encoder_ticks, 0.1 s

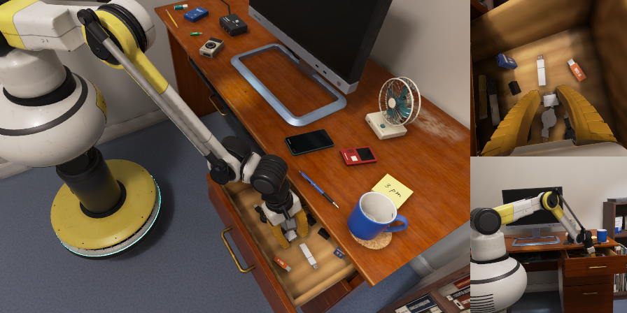R joints 54 80 140 -2 67 -141, 491 -647 623, 20 -34 -92, -98 -1 -21, 38. Torso joints 64. Camera 181 -854 1424, 30 53 -79, 88 -48 1
2660,2961,3639,2020,2808,439,38,64

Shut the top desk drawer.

2661,2936,3645,2020,2808,438,38,64
